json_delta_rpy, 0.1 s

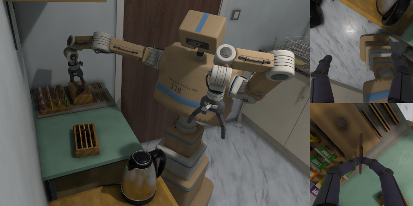R 238 -655 138, -19 -2 -98, -28 96 3, 0, tips 0 -8 145, 0 7 146. L 352 209 339, 0 0 -100, 0 -100 0, 126, tips 0 75 146, 0 -74 147. Base. Camera 1147 415 937, -73 -42 -54, -55 83 10

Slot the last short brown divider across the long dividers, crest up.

{"right": {"position": {"x": 20.0, "y": 13.5, "z": 0.1}, "rotation": {"roll": 0.6, "pitch": 0.4, "yaw": -3.4}}}
